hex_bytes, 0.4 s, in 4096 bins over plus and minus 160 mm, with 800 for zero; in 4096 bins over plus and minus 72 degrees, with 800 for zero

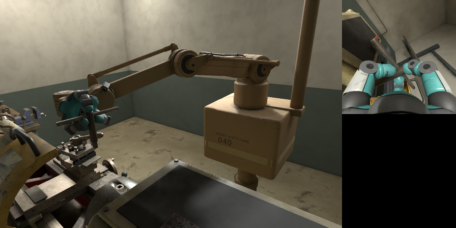R -203 173 492, 62 -6 -78, -70 -50 -51, 17, tips 0 -18 108, 17 10 111, -16 9 111. Camera 1623, -2 34 94, 100 5 0

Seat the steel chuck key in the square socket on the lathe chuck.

65D70C7E7800800800FBF800800800800800800800800800
